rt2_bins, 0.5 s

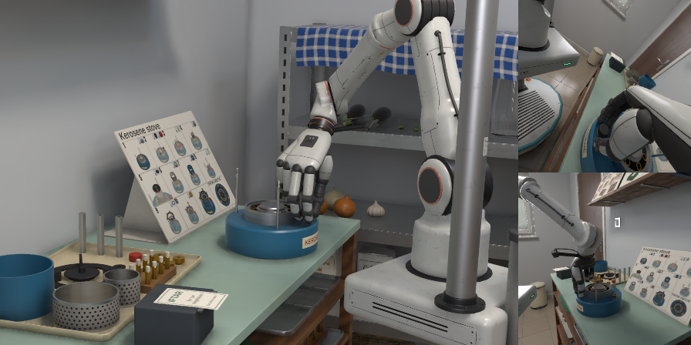R 464 -39 97, 0 1 -100, -24 97 1, 32, tips 21 40 177, 34 93 178, 9 93 178, -14 57 93, -30 55 84. Base. Camera -789 1433 607, 68 -70 -21, -72 -70 2

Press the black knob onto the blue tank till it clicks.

0 127 129 134 128 128 128 198 128 130 128 128 127 128 128 128 128 128 128 128 128 128 128 128 128 128
